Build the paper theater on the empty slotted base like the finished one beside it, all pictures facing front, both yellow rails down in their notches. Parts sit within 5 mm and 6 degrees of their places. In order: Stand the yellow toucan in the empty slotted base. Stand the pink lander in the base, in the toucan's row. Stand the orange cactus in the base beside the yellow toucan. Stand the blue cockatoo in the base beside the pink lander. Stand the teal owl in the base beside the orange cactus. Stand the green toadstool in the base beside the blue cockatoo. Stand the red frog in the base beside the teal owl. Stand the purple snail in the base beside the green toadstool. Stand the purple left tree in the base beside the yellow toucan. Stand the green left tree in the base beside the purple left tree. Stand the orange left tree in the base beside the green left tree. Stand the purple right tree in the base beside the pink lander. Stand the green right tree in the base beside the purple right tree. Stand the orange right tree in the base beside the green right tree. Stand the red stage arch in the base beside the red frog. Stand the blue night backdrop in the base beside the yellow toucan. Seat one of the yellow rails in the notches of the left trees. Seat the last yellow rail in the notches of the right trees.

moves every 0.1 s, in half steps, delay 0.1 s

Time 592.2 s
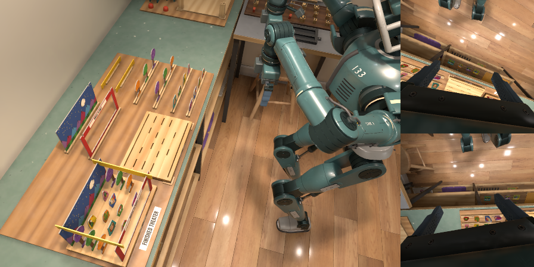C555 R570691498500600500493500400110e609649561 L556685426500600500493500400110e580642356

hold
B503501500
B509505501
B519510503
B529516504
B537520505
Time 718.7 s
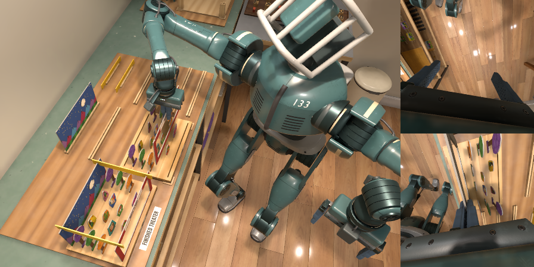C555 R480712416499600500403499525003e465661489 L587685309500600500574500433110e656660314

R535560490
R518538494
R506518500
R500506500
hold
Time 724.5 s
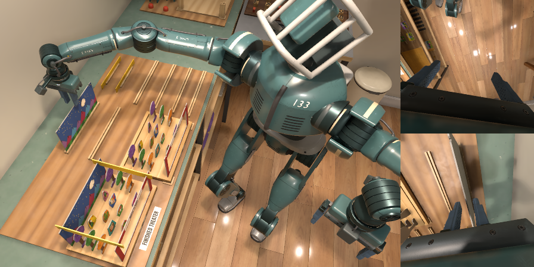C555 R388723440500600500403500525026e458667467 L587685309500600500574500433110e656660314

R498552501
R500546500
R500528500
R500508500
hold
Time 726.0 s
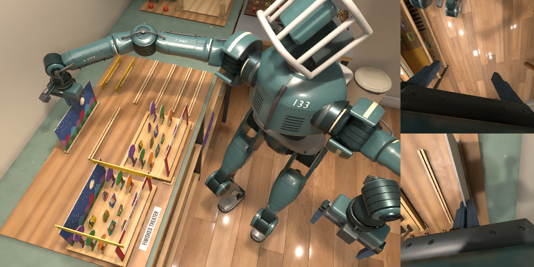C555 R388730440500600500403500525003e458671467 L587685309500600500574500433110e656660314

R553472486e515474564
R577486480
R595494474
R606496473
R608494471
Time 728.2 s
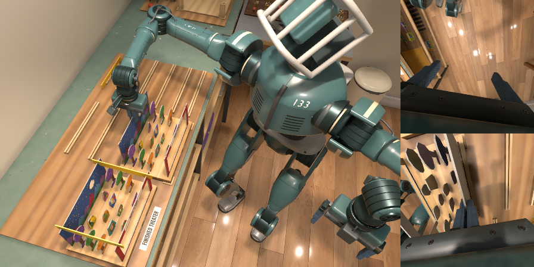C555 R447727425500600500403500525003e468671497 L587685309500600500574500433110e656660314

R498510501
R500510500e500494498
R500510500
R500510498
R500512500
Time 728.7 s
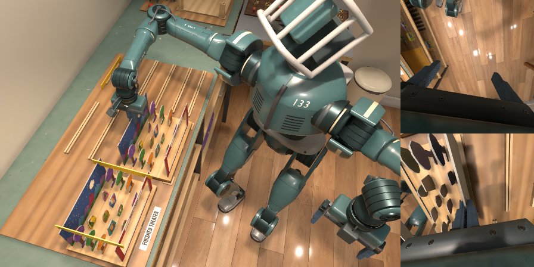C555 R446730425500600500403500525003e468671497 L587685309500600500574500433110e656660314

R500510500
hold
hold
R500500500500500500523
hold
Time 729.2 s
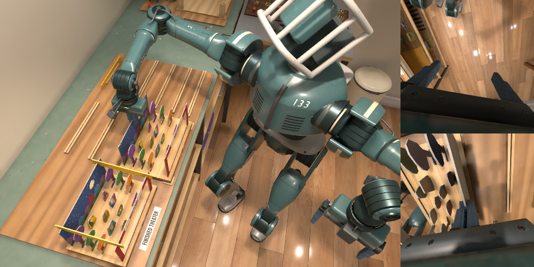C555 R446732425500600500403500525003e468671497 L587685309500600500574500433110e656660314

hold
hold
hold
R500480500
R500452502
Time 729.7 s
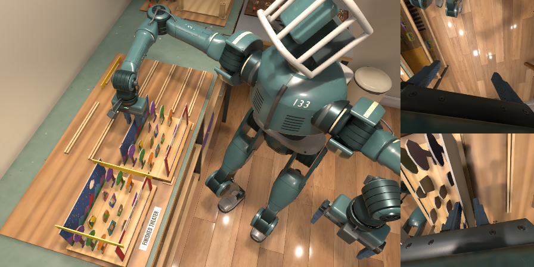C555 R446732425500600500403500525026e468671497 L587685309500600500574500433110e656660314

R496446517
R489460536
R480480563
R474496588
R473514602
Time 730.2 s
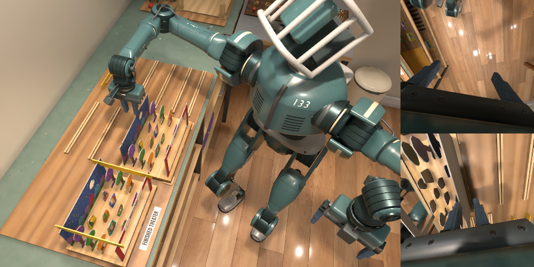C555 R443721433500600500403500525026e471673503 L587685309500600500574500433110e656660314

R471528602
R471538600e552548548
R473540600e548546539
R474540599e547538534
R471540600e541530527
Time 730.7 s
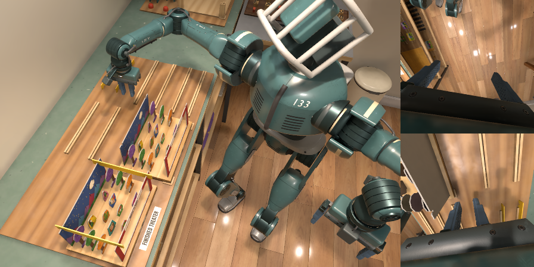C555 R436729460500600499403500525026e485685516 L587685309500600500574500433110e656660314

R472538598
R471538600
R471538600
R471538600e520514509
R472538598e515512506
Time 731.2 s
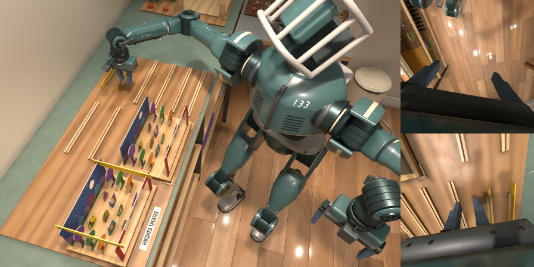C555 R428739488500600500403500526026e494691523 L587685309500600500574500433110e656660314

R472540598e508508502
R474536586
R481532569
R487522542
R493510519
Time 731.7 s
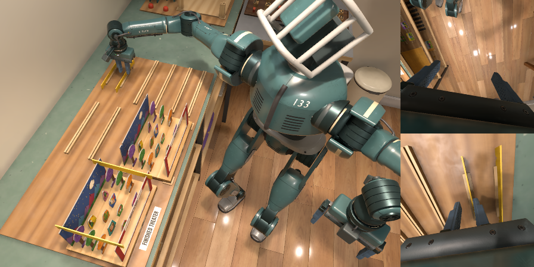C555 R421749512500600500403500526026e495692523 L587685309500600500574500433110e656660314

R497504505
hold
R500500500
hold
hold
R500510500
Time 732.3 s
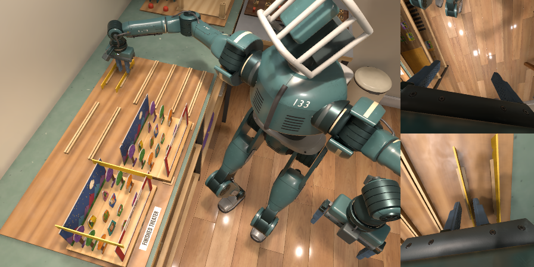C555 R420751514500600500403500525026e495692523 L587685309500600500574500433110e656660314

R498524500
R498530500
R500528500500500500474e497508497
R500520500
hold
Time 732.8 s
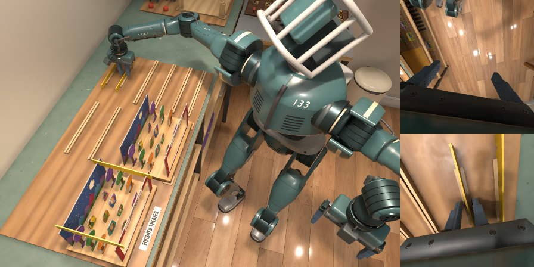C555 R420757514500600500403500526019e494692522 L587685309500600500574500433110e656660314

hold
R500500500
hold
hold
R500480500
R500454500
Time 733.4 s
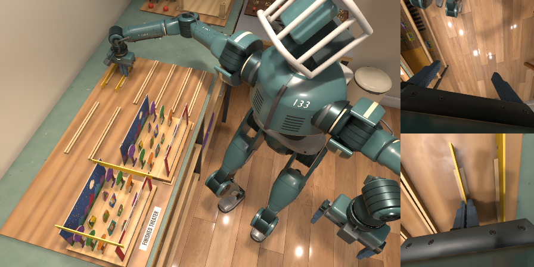C555 R420758514500600500403500526002e494693522 L587685309500600500574500433110e656660314

R504436484
R511428466e507500504
R518426445500492500500
R522428429498482500500
R525432424500476498500
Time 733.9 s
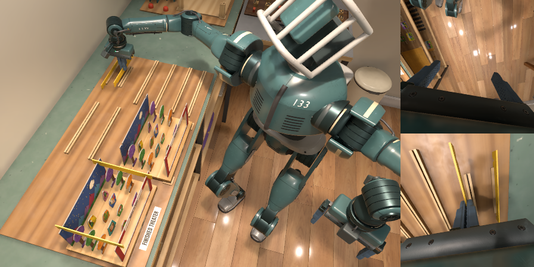C555 R422741507499600500403499523002e496692523 L587685309500600500574500433110e656660314

R524430421500470500500
R524428421498466500500e483466496
R524430421499464498500e481454495
R527446416500460498500e478464490
R528466410500458500500
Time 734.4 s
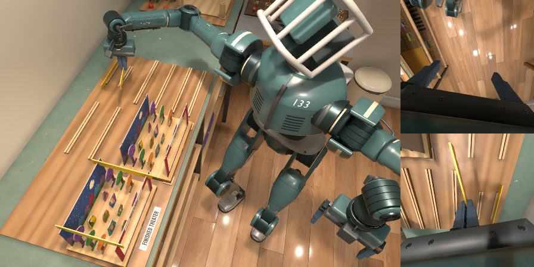C555 R429722486499600500400499495002e493684523 L587685309500600500574500433110e656660314

R530482404498456500500
R531492399499454498500
R532496397500454498500
R532496397500454500500
R534496397498454500500
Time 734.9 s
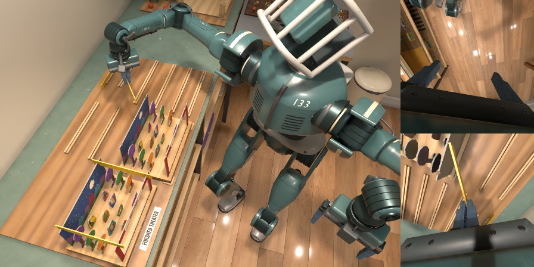C555 R437716460500600500411500455002e484679516 L587685309500600500574500433110e656660314

R534496397498454500500
R532496397500456500500
R532496397500456500500
R532496397498458500500
R532496397498460500500e457476423
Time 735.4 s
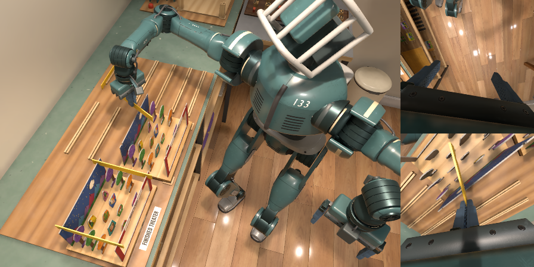C555 R445716435500600501435500424002e471674502 L587685309500600500574500433110e656660314

R534496397498464500500e460474414
R532496397500468500500e464474411
R531498399500470500500e471478410
R530500404500474500500
R525510426498484500500
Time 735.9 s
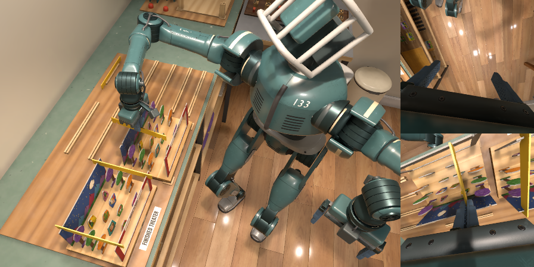C555 R455715404500600501467501405002e460667478 L587685309500600500574500433110e656660314

R516522452
R506524477
R502516492500500500500
R500508500
hold
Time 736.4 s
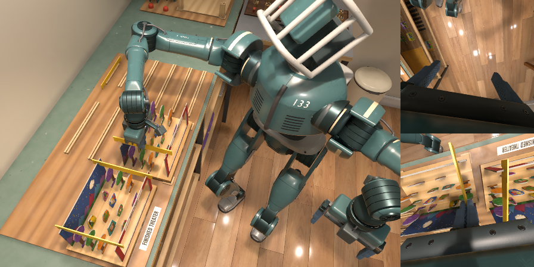C555 R459719392500600500474500403002e458667467 L587685309500600500574500433110e656660314

hold
hold
R498502501501500504500
R491504502502500509500
R491506502502500509500
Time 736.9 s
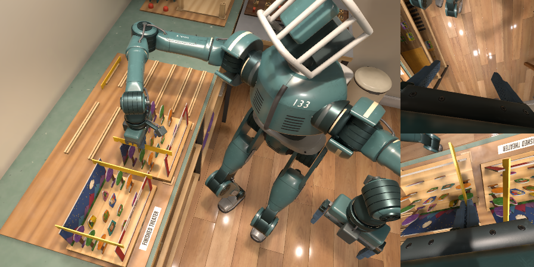C555 R459719392498600501475500403002e458667467 L587685309500600500574500433110e656660314

R498510501
R500512502
R500512502
R500512500
R500512500
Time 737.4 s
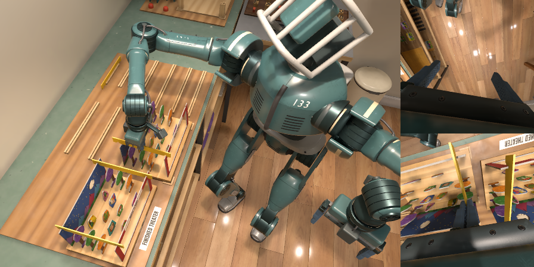C555 R458722393495600501474500403002e458668467 L587685309500600500574500433110e656660314

R502510499
R506506500
R509502498
R511500497
R509502496499500498500
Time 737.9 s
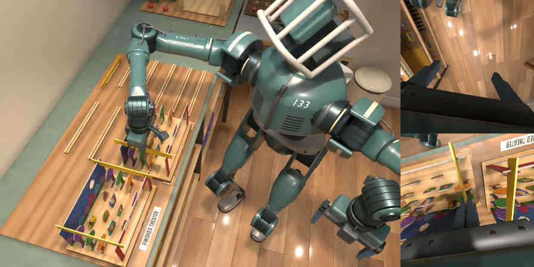C555 R459724392495600501475500403002e458669467 L587685309500600500574500433110e656660314

R504504499498500493500
R498506501498500493500
R495506503499500496500
R496508501499500496500
hold
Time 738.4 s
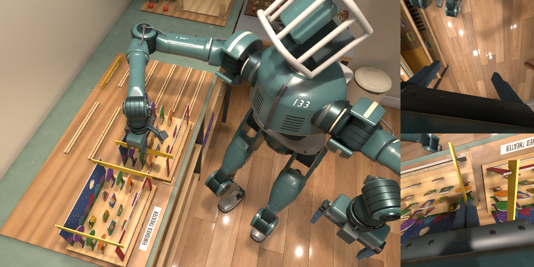C555 R460725392499600500475500403002e458670468 L587685309500600500574500433110e656660314

R498502500500500500500
hold
hold
R500502500500500500524
hold
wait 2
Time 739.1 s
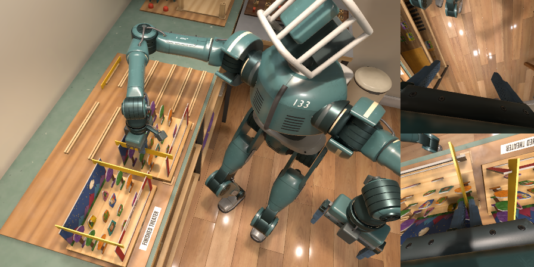C555 R459726392500600500474500403014e458670468 L587685309500600500574500433110e656660314

hold
hold
R500494502
R496474507
R490462522500502500500
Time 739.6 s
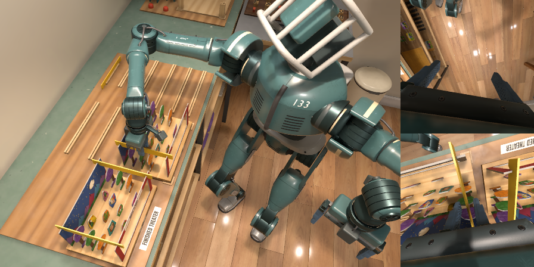C555 R459725392500600500474500403026e458670468 L587685309500600500574500433110e656660314

R479472550500510500500
R467488574500520500500
R458500593500526500500
R457504601500528500500
R456506602500530500500
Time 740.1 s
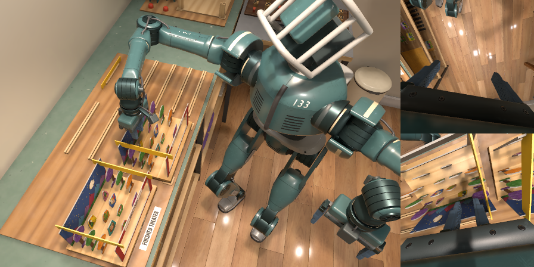C555 R452720408500600499462499407026e461670483 L587685309500600500574500433110e656660314

R454508602500534500500
R454510604502536499500
R456512602502538499500
R457522601502540500500
R455530598500542502500
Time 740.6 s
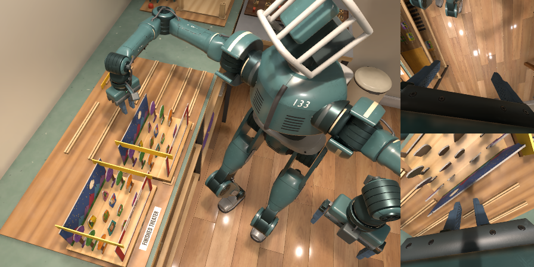C555 R440722436500600500435500424026e472675504 L587685309500600500574500433110e656660314

R457534599500542500500
R457534599502542500500e536516536 Le502500500
R457534599502542500500
R456532596500542500500
R457534599500542500500
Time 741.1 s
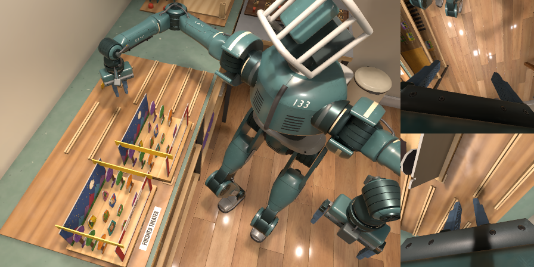C555 R428731463500600500410500455026e482679515 L587685309500600500574500433110e656660314

R457534599501542502500
R457534599501540502500
R457534599500538500500e504506501
R458534597500536500500
R456534596502534500500
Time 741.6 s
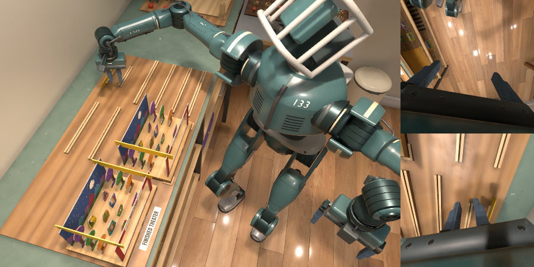C555 R416740490500600499400500493026e486679518 L587685309500600500574500433110e656660314

R456534596502530500500
R458532593500526502500
R464530578500524502500
R473524557502520500500
R484514531502510500500
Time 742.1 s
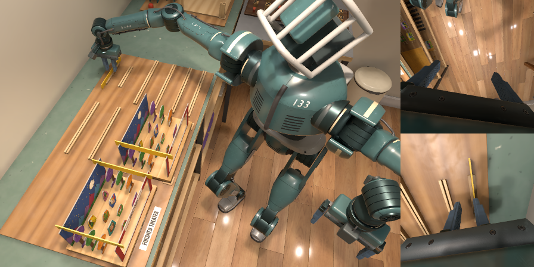C555 R405749515500600499402500521026e479678512 L587685309500600500574500433110e656660314

R493506511
R498502501
hold
hold
R500514500
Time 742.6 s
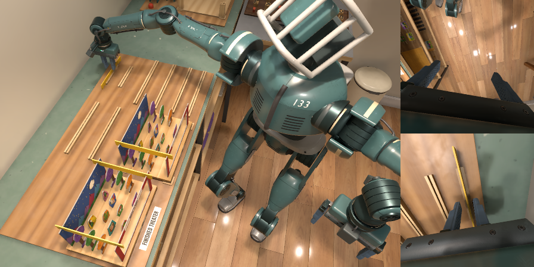C555 R403751519500600499403500525026e475678508 L587685309500600500574500433110e656660314

R500526500
R500530500
R500526500500500500474
R500516500
hold
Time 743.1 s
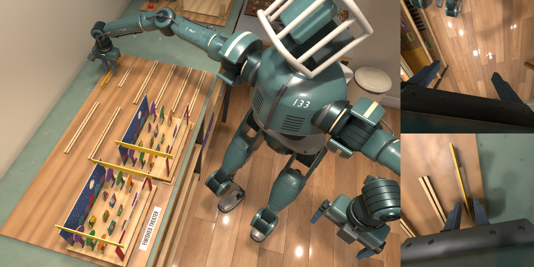C555 R403757519500600500403500525026e473679505 L587685309500600500574500433110e656660314

hold
hold
hold
R500496500
R500474498
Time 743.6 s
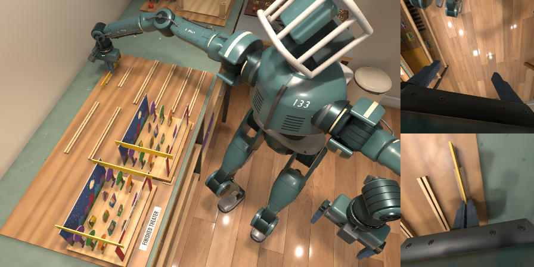C555 R403758519500600500403500525002e473679505 L587685309500600500574500433110e656660314

R506450493
R524438477
R541436459500498500500
R550432447500486500500
R558432440500472500500e553510544
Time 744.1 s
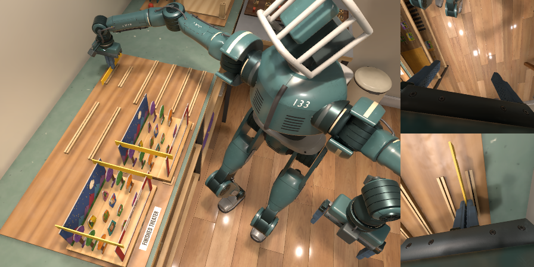C555 R408745514499600500403500525002e482679515 L587685309500600500574500433110e656660314

R563432437500460498500e549510535
R563434437499452498500e535512523
R561434435499446498500
R562438433499440498500
R566448434499438496500
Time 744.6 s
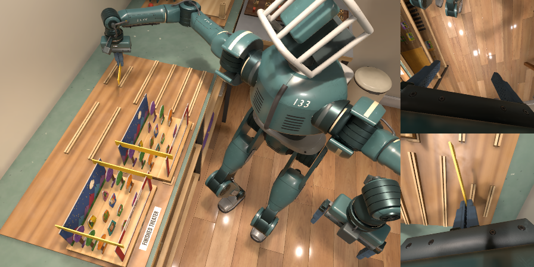C555 R422728499498600500400498493002e495681524 L587685309500600500574500433110e656659314

R567458430499436496500
R572476425500434498500e514480510
R577492420500434498500e512472509
R580500417499436496500e505488503
R578500416499438496500
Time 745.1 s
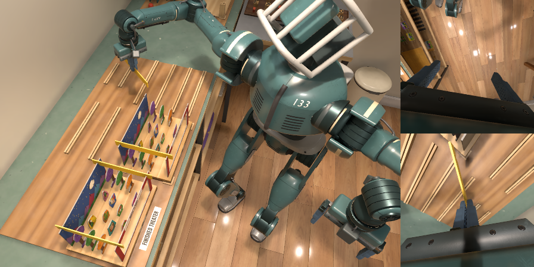C555 R442717479498600501424499435002e499678527 L587685309500600500574500433110e656660314

R578500416499442496500
R580500417499448496500
R580500419499454496500
R577502422499462496500
R563510437499478496500e461500474
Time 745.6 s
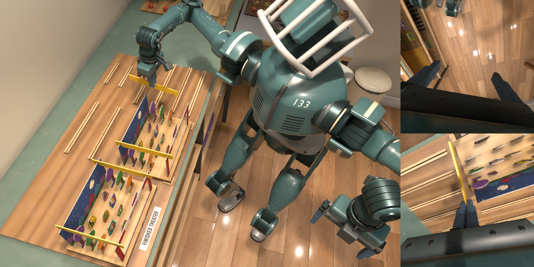C555 R463716457498600501465500406002e494677524 L587685309500600500574500433110e656660314

R544516455e470502480
R525514475e484500490
R511510490e494498499
R503506497e498500501
Re500500502
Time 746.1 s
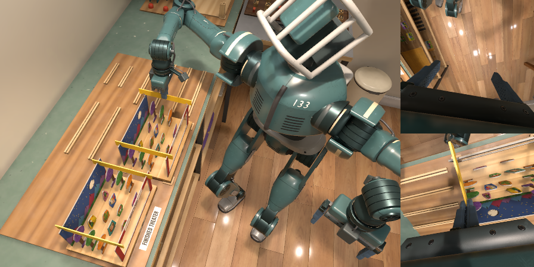C555 R473719447500600500474500403002e488676520 L587685309500600500574500433110e656660314

hold
hold
R500502500
R500506500
R502510500
R502510500
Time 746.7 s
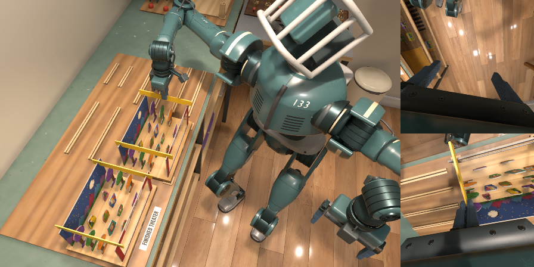C555 R473719447500600500474500403002e488676520 L587685309500600500574500433110e656660314

R500510500
R500512500
R500512500
R500512500
R500512500
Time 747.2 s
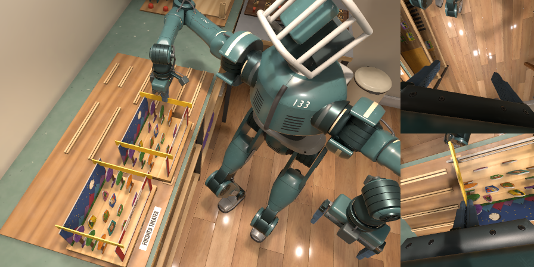C555 R474723447500600500474500403002e488676520 L587685309500600500574500433110e656660314

R500512500
R500510500
R500506500
R500502500
hold
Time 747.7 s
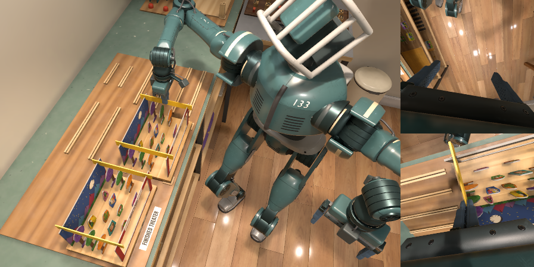C555 R474725447500600500474500403002e488676520 L587685309500600500574500433110e656660314

hold
hold
R498500501
hold
R498500500500500500517
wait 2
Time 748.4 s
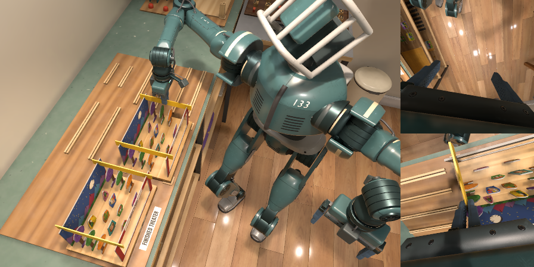C555 R473725447500600500474500403011e489676520 L587685309500600500574500433110e656660314

hold
R500496502
R500474506
R501452519
R504446548e544514529
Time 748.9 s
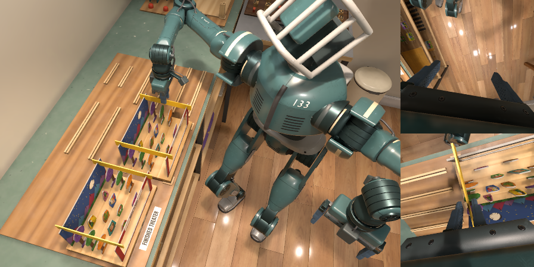C555 R473722448500600500474500403019e489676521 L587685309500600500574500433110e656660314

R508452576500500500540e575512547
R510456593500500500540e601492552 Le502500500
R511456597500500500540e613472544
R509460589500500500540e605462532
R507468572502500500540e584462519
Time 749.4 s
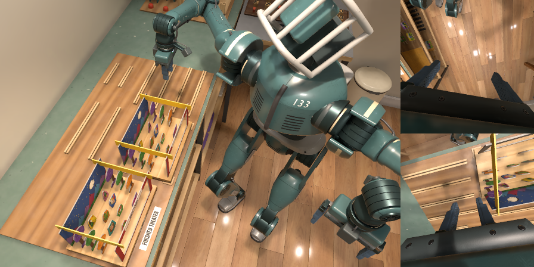C555 R476708470500600499474499403042e510675531 L587685309500600500574500433110e656660314

R503482540502500499540e545474509
R501494513500500498540
R498500500500500500540
R500500500502500500537
R500500500
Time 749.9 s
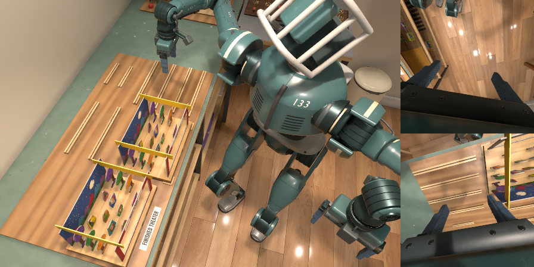C555 R476705477500600500474500403087e522669534 L587685309500600500574500433110e656660314

R500502500500500500500
hold
R500500500
hold
hold
